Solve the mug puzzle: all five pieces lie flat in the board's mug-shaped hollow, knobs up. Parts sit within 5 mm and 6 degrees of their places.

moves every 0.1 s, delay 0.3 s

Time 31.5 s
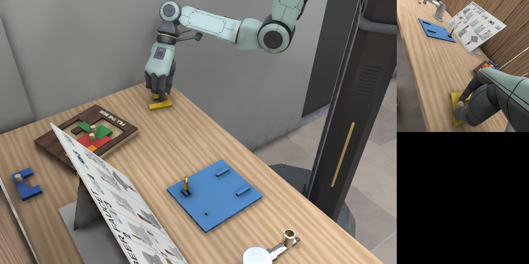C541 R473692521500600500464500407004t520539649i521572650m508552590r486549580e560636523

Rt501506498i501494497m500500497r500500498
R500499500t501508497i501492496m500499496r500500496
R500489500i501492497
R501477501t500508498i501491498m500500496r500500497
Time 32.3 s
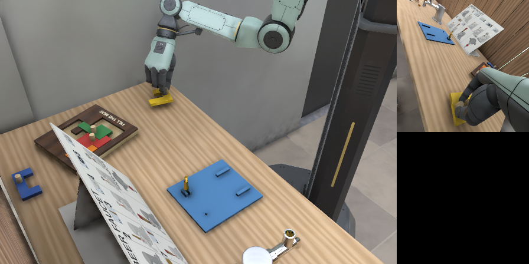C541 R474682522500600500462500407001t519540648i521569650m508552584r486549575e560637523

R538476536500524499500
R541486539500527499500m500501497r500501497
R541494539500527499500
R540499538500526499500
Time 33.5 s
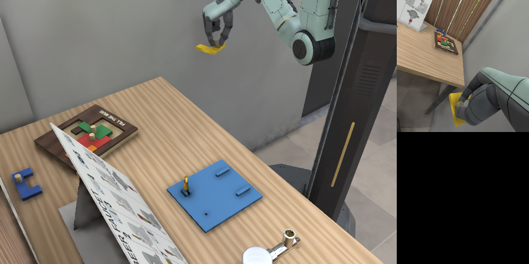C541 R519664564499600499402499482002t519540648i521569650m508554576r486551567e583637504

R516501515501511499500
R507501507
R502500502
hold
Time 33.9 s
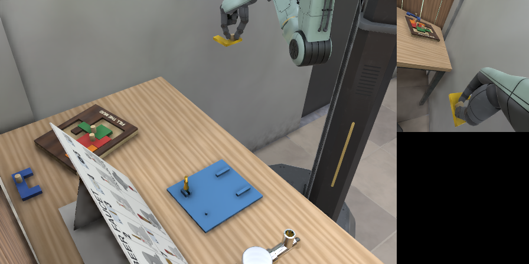C541 R532664577499600499401499511002t519540648i521569650m508554576r486551567e580637500

R500500500500500499500
hold
hold
B500500501
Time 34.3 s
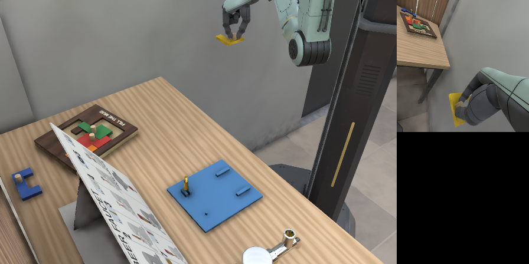C541 R533664578500600500401500514002t519540648i521569650m508554576r486551567e580637500

B500500505
B500500511
B500500519
B500500526
B500500533
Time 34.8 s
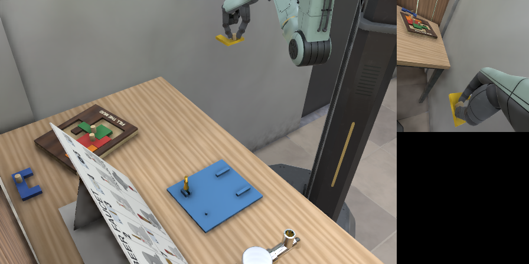C541 R533664577500600500401500513002t519540648i521569650m508554576r486551567e580637500

B500500539
B500500545
R500500499 B500500549
B500500554
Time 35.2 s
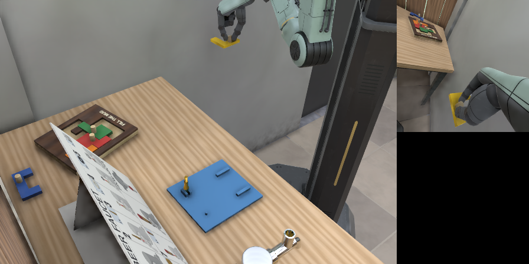C541 R528664572500600500400500505002t519540648i521569650m508554576r486551567e581637499

B500500557
B500500561
B500500564
B500500565
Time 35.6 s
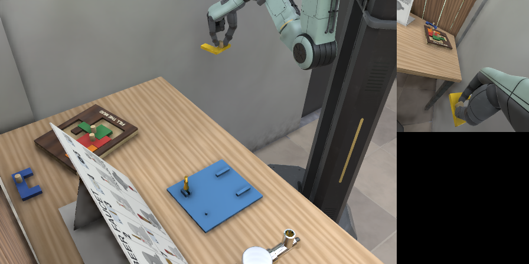C541 R519664561500600500400500490002t519540648i521569650m508554576r486551567e583637496

B500500566
B500500566
B500500565
B500500563
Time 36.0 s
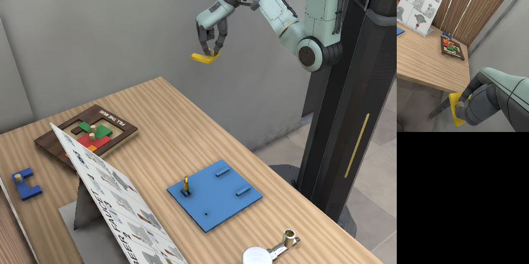C541 R511664545500600500404500471002t519540648i521569650m508554576r486551567e586637494

B500500562
B500500559
B500500555
Rt502509498i501492497 B500500550
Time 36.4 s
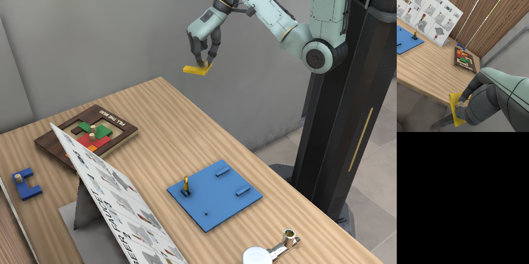C541 R506664527500600500412501452002t519540648i521569650m508554576r486551567e589637492

B500500546
B500500541
B500500534
B500500528
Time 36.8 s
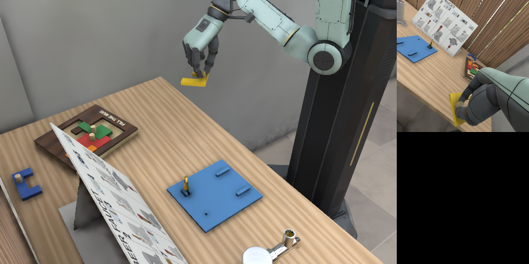C541 R504664511500600500422501438002t519540648i521569650m508554576r486551567e593637492

B500500521
B500500514
R499500501 B500500507
B503500502
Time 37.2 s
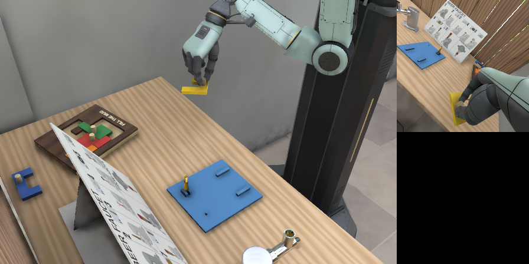C541 R504664501500600500430500429002t520540648i521569650m508554576r486551567e595637491

B511500499
B522500499
B532500499
B541500500
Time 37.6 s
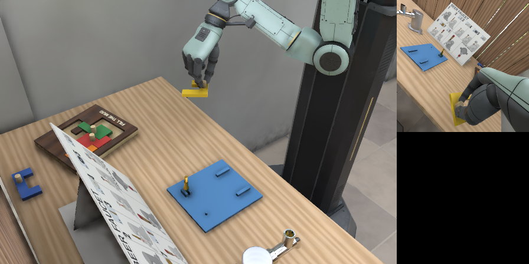C541 R504664499500600500431500427002t520540648i521569650m508554576r486551567e595637491

B548500500
B553500500
B556500500
B557500500
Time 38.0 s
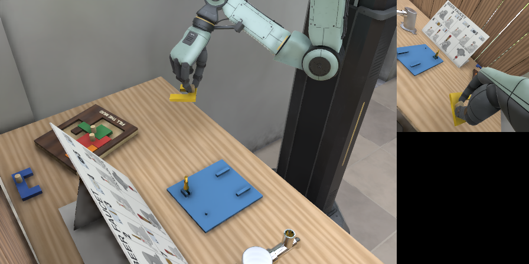C541 R493664491500600500431500428002t520540648i521569650m508554576r486551567e584637483

B555500500
B551500500
B545500500
R502499501 B539500500
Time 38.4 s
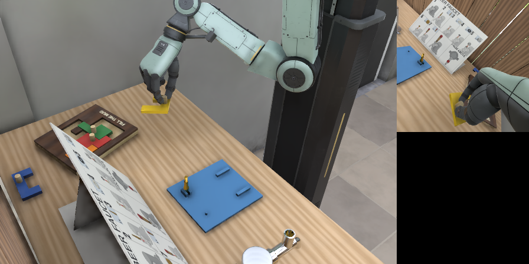C541 R473664476500600500431500428002t520540648i521569650m508554576r486551567e564637469

B530500500
B519500499
B508500499
hold
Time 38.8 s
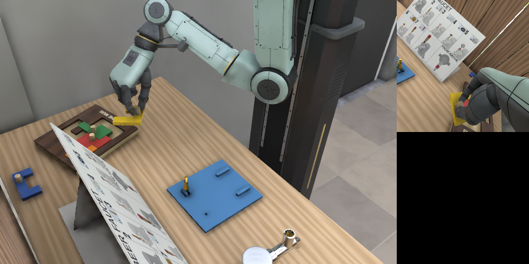C541 R455664463501600500431501428002t520540648i521569650m508554576r486551567e545637455

hold
hold
hold
R493501501500508500500
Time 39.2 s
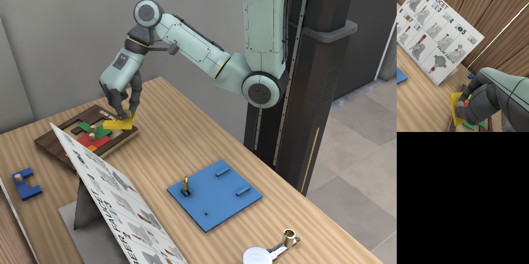C541 R453664461501600500431501428002t520540648i521569650m508554576r486551567e543637453

R487502503500518500500
R481502504500525500500
R476503504500531501500
R475504503500532501500
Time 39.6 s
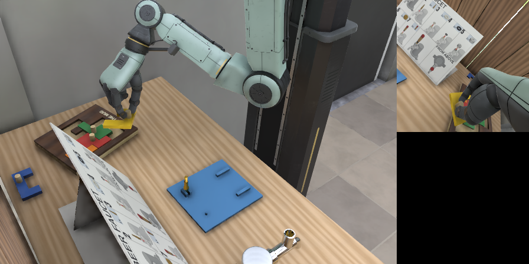C541 R451665462501600500427501431002t520540648i521569650m508554576r486551567e544637453

R477503503500531501500
R478503504501530501500
R478503504501529501500
R477503504500529501500
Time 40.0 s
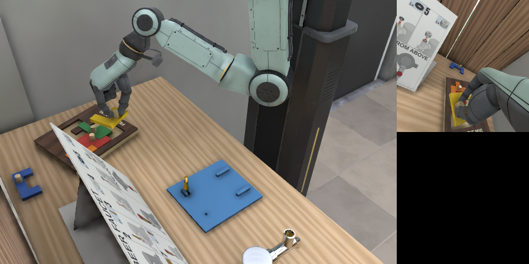C541 R442666463501600499405501468002t520540648i521569650m508554576r486551567e546636455

R477503504500529501500
R477503503501529501500
R477503503501530500500
R476503504501531500500
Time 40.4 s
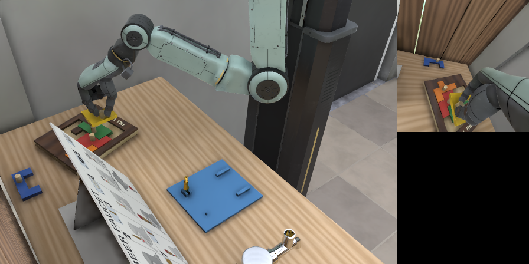C541 R432668466501600499401501513002t520540648i521569650m508554576r486551567e543637459

R475504505500532500500
R473505505500535500500
R471507504501537500500
R473512504501535500500
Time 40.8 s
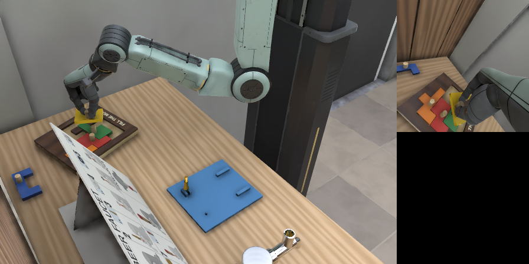C541 R422669467500600500418500557002t520540648i521569650m508554576r486551567e531638461

R476519504500531500500
R480523503500525500500
R490523502500514500500
R498519501
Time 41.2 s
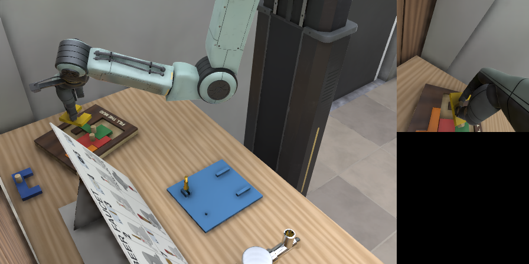C541 R410673470500600500459500591002t520540648i521569650m508554576r486551567e509636457

R501510500
hold
hold
hold
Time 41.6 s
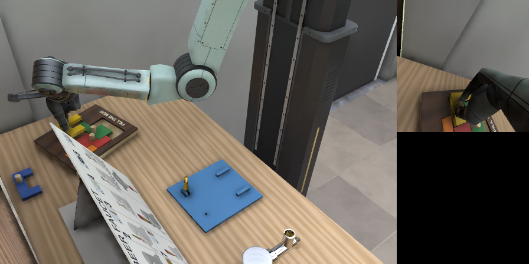C541 R404683471500600500482500598002t520540648i521569650m508554576r486551567e498634456

R501501501501499500500
R502501501501498500500
R502503501
R501505500
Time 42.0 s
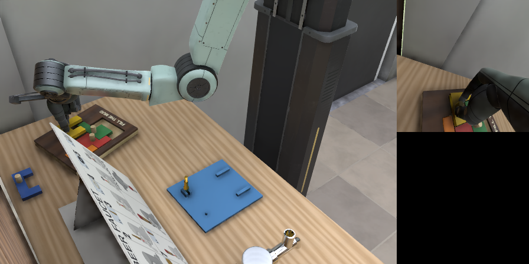C541 R404684471500600500482500598002t520540648i521569650m508554576r486551567e499634456

R500506500
R500505500
R500504500
R500503500
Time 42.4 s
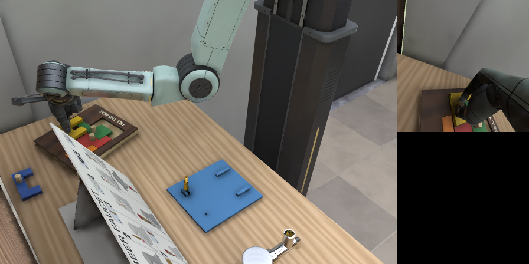C541 R405685471500600500480500598002t520540648i521569650m508554576r486551567e500634456

hold
hold
R500500500
hold
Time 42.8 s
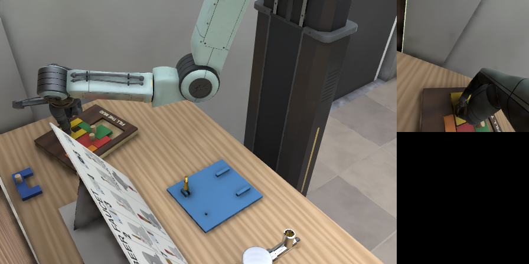C541 R405687471500600500480500598002t520540648i521569650m508554576r486551567e500634456

Rt501506498i501494498
R500501500t500502499i500498499
R500502500t500499500i500501500
hold
Rt500499500i500501500
Rt500499500i500501500
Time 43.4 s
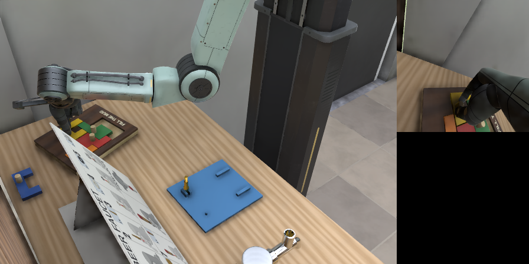C541 R405688471500600500480500598003t520540648i521570650m508554576r486551567e500634456

Rt500497500i499503500
Rt500494500i499507500m500499503r500499504
Rt500496500m500500505r500499506
Rm500497507r500499506
R500498500m500499508r500499507
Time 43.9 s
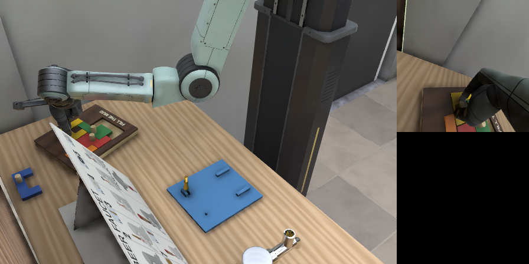C541 R405688471500600500480500598007t519537648i521573650m508554576r486551567e500634456

R501488500m499500505r500499506
R500477499500497500500m499501505r500499505
R494472493500484500500
R489472487501469499500t500499500i500501500m500500503r500499501
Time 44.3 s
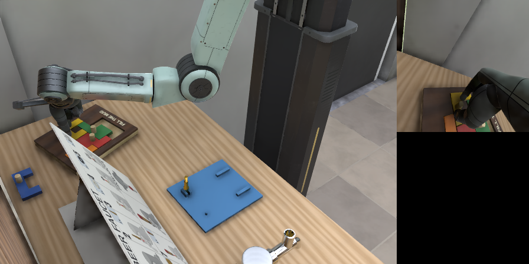C541 R405687471500600500480500598012t519534648i520579650m508551585r486550576e500634456

R487480485501462499500
R487490484501461499500
R488496484502461498500m500501501
R489498484504462497500
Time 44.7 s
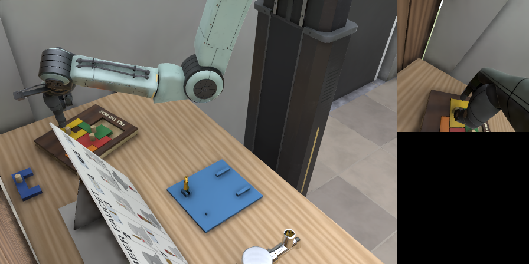C541 R402675467501600501449499586013t519533648i521579650m508552588r487548579e503635456

R489499484505464498500
R490500483506465498500
R491501483506465498500
R492501484506465499500
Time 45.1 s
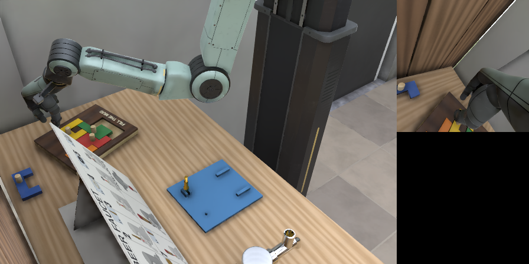C541 R396673460503600508410499543014t519533648i521580650m508553589r487548579e507636458

R493501484506465501500
R493501484506466502500
R494501485505467502500
R495501485504467502500
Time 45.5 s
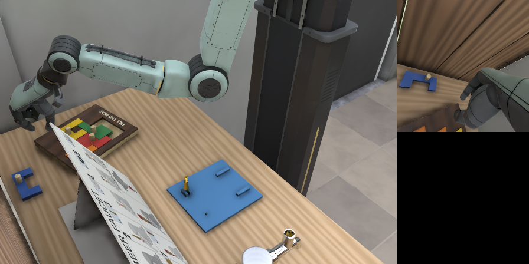C541 R392673454498598519400500490014t519533648i521580650m508553590r487548579e506636458

R495502485504468502500
R495502485503467502500
R495500486501466502500
R495501486500465501500
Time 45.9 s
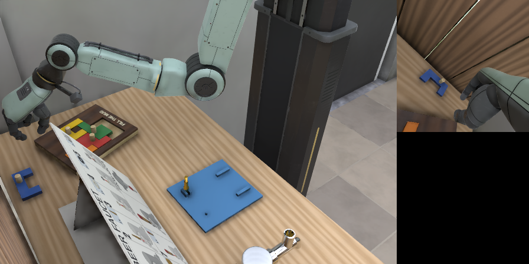C541 R389673447484596523418500442014t519533648i521580650m508553590r487548579e504635459

R494501485500464500500
R494502484499463499500
R495503483499461498500
R495505483500461498500
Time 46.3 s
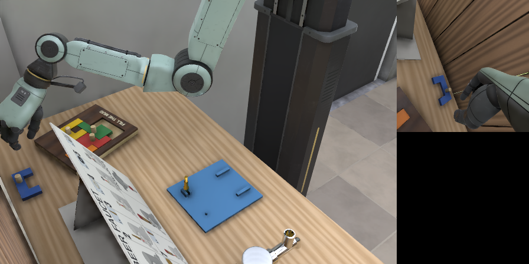C541 R386673440471595514459501409014t519533648i521580650m508553590r487548579e497633461

R496507485500464499500
R497509488500469499500
R497510490500473499500
R497510491501475499500
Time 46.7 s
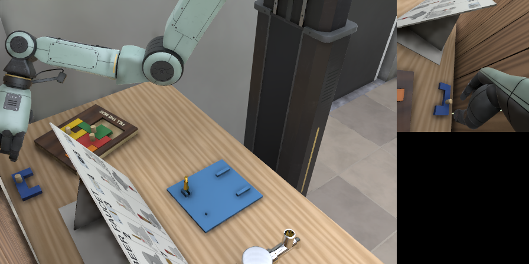C541 R383675431469595494523501403014t519533648i521580650m508553590r487548579e475623462

R499514493501481500500
R500518495500489500500
R500513498
R500504500500499500500
